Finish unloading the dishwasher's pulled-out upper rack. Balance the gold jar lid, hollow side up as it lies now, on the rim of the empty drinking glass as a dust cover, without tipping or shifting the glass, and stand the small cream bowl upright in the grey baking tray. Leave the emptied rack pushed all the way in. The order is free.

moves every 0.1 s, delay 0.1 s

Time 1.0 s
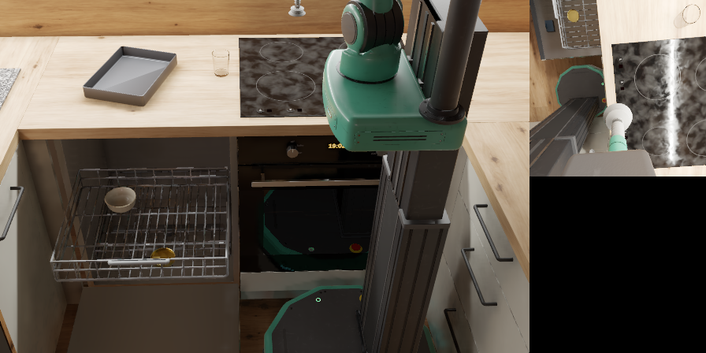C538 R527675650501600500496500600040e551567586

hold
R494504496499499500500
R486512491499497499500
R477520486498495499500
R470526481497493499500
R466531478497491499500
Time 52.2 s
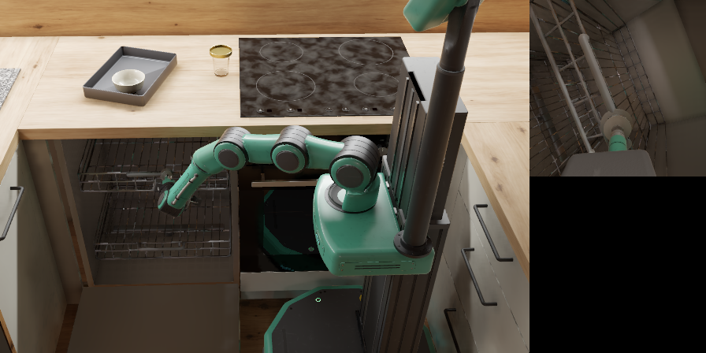C538 R426824670480531593528411535040e486741589

hold
R499499510
R499499513
hold
hold
R499499507
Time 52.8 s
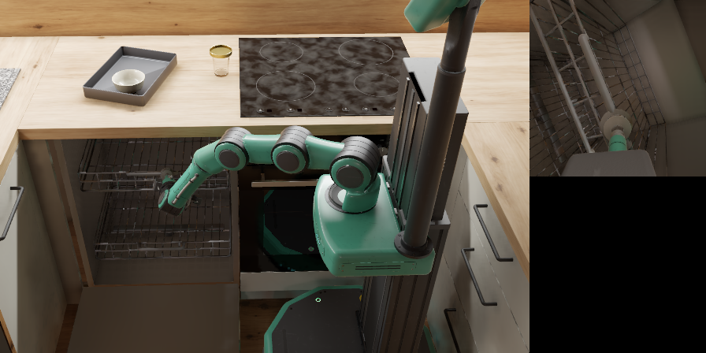C538 R426824670480531593528411535040e487741589

R500499502
R500499495
R500499489
R500500484
R500499481
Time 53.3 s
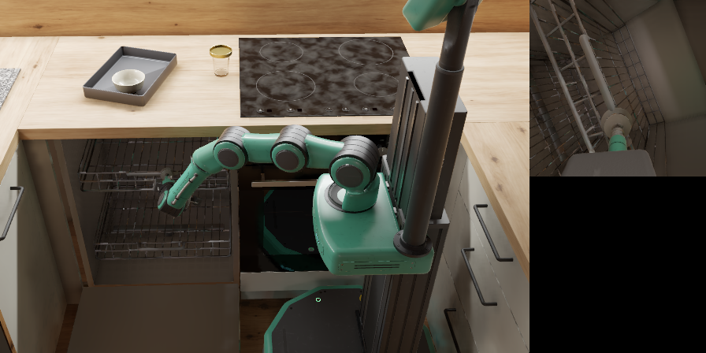C538 R426824667481531593528411535040e486740587

R500498474
R502496467
R502494460
R503494456
R503494456
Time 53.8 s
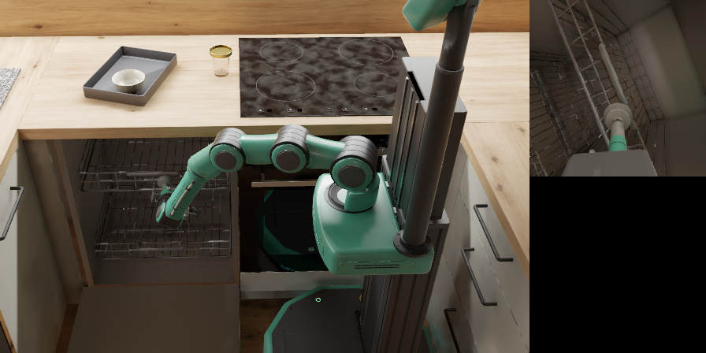C538 R426822652480530593528411535040e484736579

R502494458
R502495465
R502496475
R501498487
R501499496
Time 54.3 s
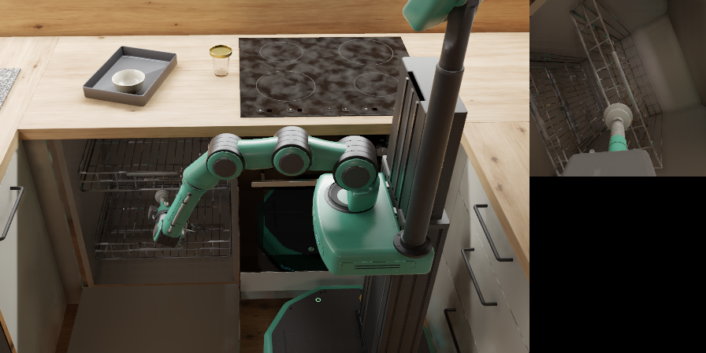C538 R427820632480530593528411535040e482731566

hold
hold
hold
hold
hold
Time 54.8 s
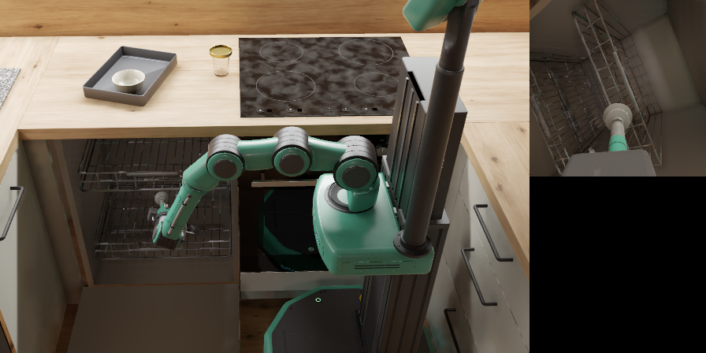C538 R427820631480530593528411535040e482731566

hold
hold
hold
hold
hold
